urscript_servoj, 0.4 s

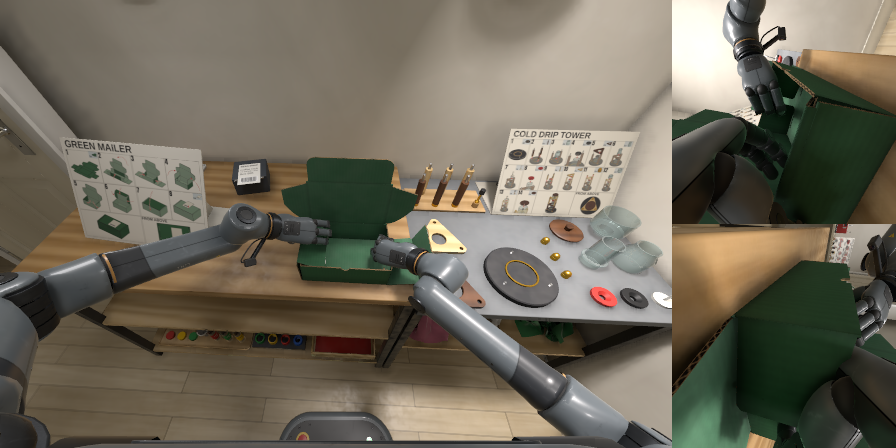R joints 1 40 -36 111 24 -21 -59, 569 -141 840, 85 -6 -53, 8 100 2, 0, tips 15 33 108, 24 47 107, 6 45 63, -14 43 56. L joints 43 57 -69 88 -49 22 61, 578 68 867, 57 -22 -79, 17 97 -15, 55, tips 17 -11 124, 27 -83 124, 6 -82 125, -16 -82 121. Torso joints 682. Base. Head 0 49. Camera 127 0 1435, 66 0 -75, 0 -100 0
servoj([0.0179, 0.7039, -0.6210, 1.9337, 0.4238, -0.3603, -1.0356]) # right
rq_move(255) # right
set_thumb([0.015, 0.033, 0.108]) # right
set_index([0.024, 0.047, 0.107]) # right
set_middle([0.006, 0.045, 0.063]) # right
set_ring([-0.014, 0.043, 0.056]) # right
servoj([0.7441, 0.9944, -1.2112, 1.5371, -0.8535, 0.3881, 1.0628]) # left
rq_move(109) # left
set_thumb([0.017, -0.011, 0.124]) # left
set_index([0.027, -0.083, 0.124]) # left
set_middle([0.006, -0.082, 0.125]) # left
set_ring([-0.016, -0.082, 0.121]) # left
set_torso([0.682])
set_base([0.000, 0.000, 0.0000])
set_head([0.0005, 0.8496])

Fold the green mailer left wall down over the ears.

servoj([-0.0008, 0.6846, -0.6231, 1.9032, 0.3933, -0.3091, -1.0656]) # right
set_thumb([0.021, 0.053, 0.097]) # right
set_index([0.023, 0.035, 0.098]) # right
set_ring([-0.013, 0.043, 0.056]) # right
servoj([0.7028, 1.0003, -1.2290, 1.5894, -0.9495, 0.2001, 1.0243]) # left
rq_move(148) # left
set_thumb([0.018, -0.021, 0.123]) # left
set_index([0.026, -0.076, 0.124]) # left
set_middle([0.006, -0.077, 0.124]) # left
set_ring([-0.015, -0.075, 0.121]) # left
